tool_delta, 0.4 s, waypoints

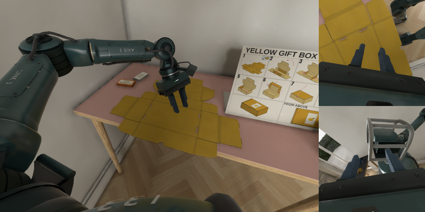R 206 -188 -89, -98 22 -2, 8 41 91, 63. L 80 321 366, 33 91 -26, -80 12 -59, 34. Base. Head 24 41. Camera 435, 0 65 76, 100 0 0

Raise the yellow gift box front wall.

R548582541467507508494 L484498501506505483493 B500500500
